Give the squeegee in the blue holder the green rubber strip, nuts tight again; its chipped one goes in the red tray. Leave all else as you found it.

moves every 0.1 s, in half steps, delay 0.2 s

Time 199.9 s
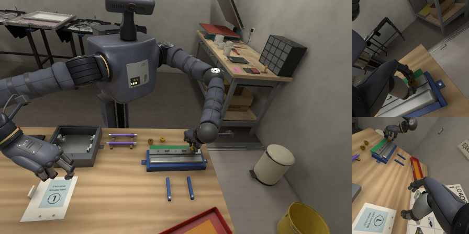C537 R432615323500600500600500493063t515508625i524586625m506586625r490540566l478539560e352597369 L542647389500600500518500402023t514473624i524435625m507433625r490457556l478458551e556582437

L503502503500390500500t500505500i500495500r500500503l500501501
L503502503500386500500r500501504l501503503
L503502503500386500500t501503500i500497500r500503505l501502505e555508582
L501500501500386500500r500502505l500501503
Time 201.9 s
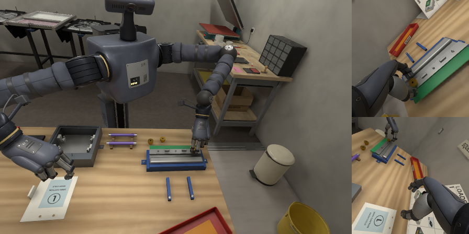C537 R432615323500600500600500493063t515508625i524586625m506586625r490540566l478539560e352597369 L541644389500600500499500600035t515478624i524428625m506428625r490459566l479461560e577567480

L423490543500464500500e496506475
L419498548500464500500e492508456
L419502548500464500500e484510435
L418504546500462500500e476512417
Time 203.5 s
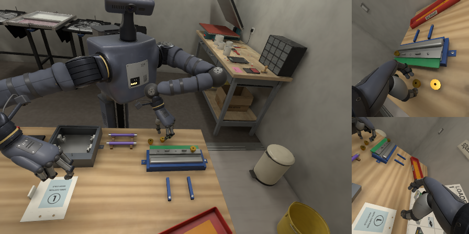C537 R432615323500600500600500493063t515508625i524586625m506586625r490540566l478539560e352597369 L505652410501600500422501562035t515478624i524428625m506428625r490459566l479461560e561583443

L501536499500472500500
L500530500500474500500t500496500i500503500m500504500
L500518500500484500500t500488500i500511500m500512500
hold
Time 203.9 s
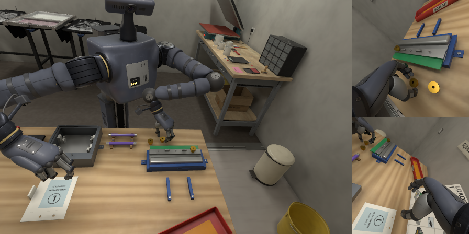C537 R432615323500600500600500493063t515508625i524586625m506586625r490540566l478539560e352597369 L506658410500600500412500547033t515478624i524429625m506429625r490459566l479461560e558590441

Lt500498500i500501500m500501500
Lt501494498i499500499m500500498r500500499l500500499
Lt501488496i499502498m500503497r500500497l500500497
Li499505499m500505498
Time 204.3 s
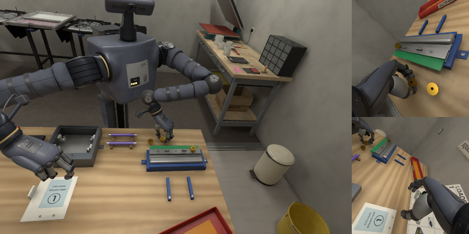C537 R432615323500600500600500493063t515508625i524586625m506586625r490540566l478539560e352597369 L506659410500600500411500545022t515472625i524434625m506435625r490459566l479461559e558591440

L500498500500498500500t501489497i499507498m500507498r500500497l501500497
L500486503500486500500r500500497l501499498e493494493
L499470501500472500500l501499498e490482485
L500448500500466500500i499506499m500506498r500500497l500500498e487456479
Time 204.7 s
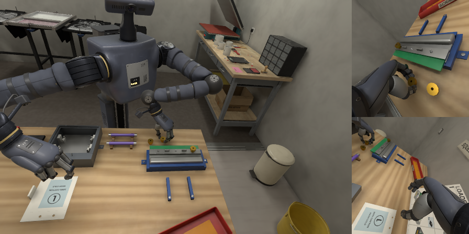C537 R432615323500600500600500493063t515508625i524586625m506586625r490540566l478539560e352597369 L506658410500600500409500541020t515470624i524434625m506435625r490459562l479461556e557591440

L501434496500466500500e485428478
L512430484500464500500r500499497l500500498e488408486
L520438470500464500500e490408493
L533458454500464500500e490430499
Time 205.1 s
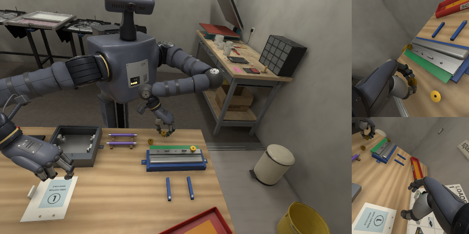C537 R432615323500600500600500493063t515508625i524586625m506586625r490540566l478539560e352596369 L506647409500600500402500520020t515470624i524434625m506435625r490460559l479460554e555583437

L541480439500466500500t500490497r499499498l500499499e493464499
L548496432500466500500e496504496
L548502432500466500500e500538494
L542510441500466500500r500499499l500499499e501558493
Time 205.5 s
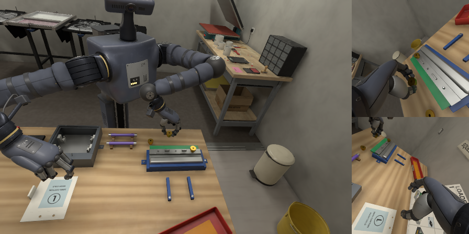C537 R432615323500600500600500493063t515508625i524586625m506586625r490540566l478539560e352597369 L513639398500600500400500494020t515470624i524435625m506436625r490458557l479460552e553568436

Re500498500 L534518452500466500500e493546487
L519528471499466499500
L507532490499468499500
L500518497499480499500
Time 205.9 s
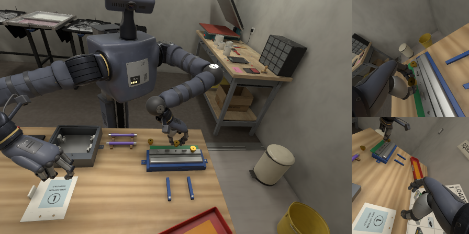C537 R432615323500600500600500493063t515508625i524586625m506586625r490540566l478539560e352597370 L522643386500600501406500466020t515470624i524435625m506436625r490457556l478458551e551579433

L501508501
hold
hold
L499504499
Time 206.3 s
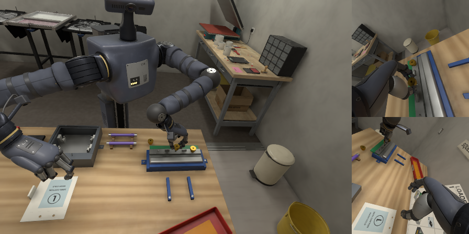C537 R432615323500600500600500493063t515508625i524586625m506586625r490540566l478539560e352597369 L522645386500600500409500458020t515470624i524435625m506436625r490457556l478458551e550581432

L498508496
L499508499
L500508500
L500508500
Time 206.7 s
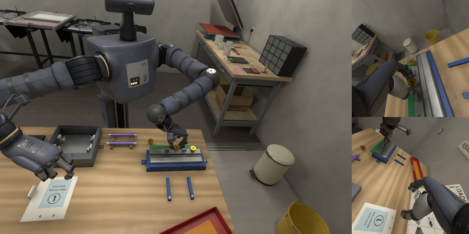C537 R432615323500600500600500493063t515508625i524586625m506586625r490540566l478539560e352597369 L522646386500600500409500458020t515470624i524435625m506436625r490457556l478458551e550582432

L500508500e501518501
Re500500500 L499508501
L499508501e500518503
Re499494501 L500504500500498500500e499508501
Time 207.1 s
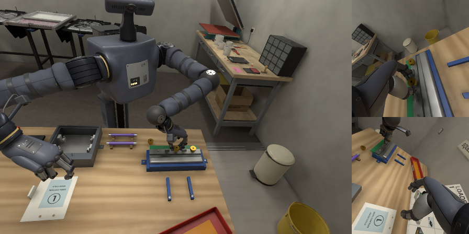C537 R432615323500600500600500493063t515508625i524586625m506586625r490540566l478539560e352597369 L522647386500600500409500458020t515470624i524435625m506435625r490457556l478458551e550584432

hold
hold
hold
L500504500499546501500t502488497i499506498e517506516
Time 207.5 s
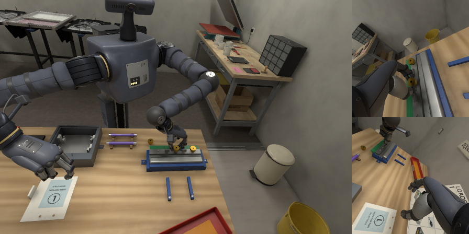C537 R432615323500600500600500493063t515508625i524586625m506586625r490540566l478539560e352597369 L522648386500600500410500457020t515470624i524435625m506436625r490457556l478458551e550585432

L500502500499592501500
L500502500500612500500
L501502499500612500500
L501502499500612500500e551458562
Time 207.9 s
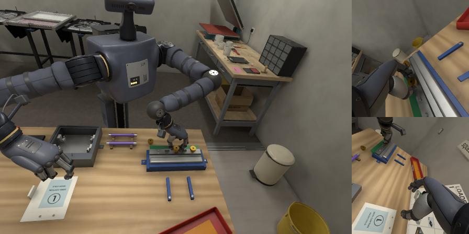C537 R432615323500600500600500493063t515508625i524586625m506586625r490540566l478539560e352596369 L522648386500600500400500508019t515470624i524435625m506436625r490457556l478458551e556582438

L500502497500612500500
L499502499500612500500e550466581
L499502499499612501500e548468586
L499502499499612501500
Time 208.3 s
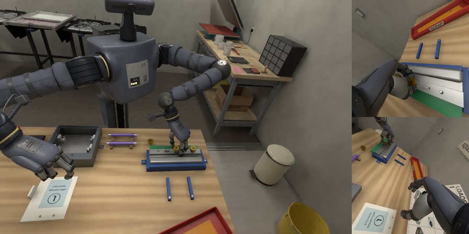C537 R432615323500600500600500493063t515508625i524586625m506586625r490540566l478539560e352597369 L522648386500600501430500572019t515471624i524436625m506436625r490457556l478458551e565576448

L499502499499610501500e524464564
L499502499499590501500
L499502499499566501500
L497502500499554501500
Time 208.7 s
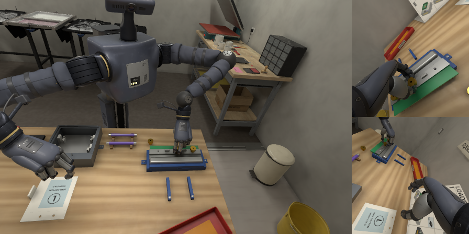C537 R432615323500600500600500493063t515508625i524586625m506586625r490540566l478539560e352596369 L522648386500600500509499600019t516471624i524436625m506436625r490457556l478458551e573567466

L497502500500552500500
L499502499500548500500
L497502497500544500500e504512501
L497502497499542501500t500487497
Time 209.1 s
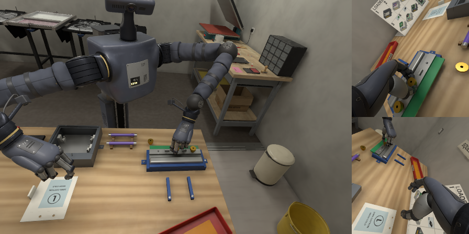C537 R432615323500600500600500493063t515508625i524586625m506586625r490540566l478539560e352597369 L522648386500600500545499589019t516471624i524436625m506436625r490457556l478458551e570557464

L499502499499542501500e526586522
L499502499500542500500t499486496m500503499e519588515
L499502499500550500500e512594508
L499502499500572500500e498594487
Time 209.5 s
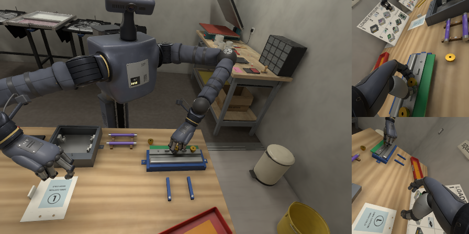C537 R432615323500600500600500493063t515508625i524586625m506586625r490540566l478539560e352597369 L522648386500600500569500572019t516471624i524436625m506437625r490457556l478458551e574572467

L499502499500592500500
L499502499501606501500
L499502499501612501500e457526415
L497502500500614500500
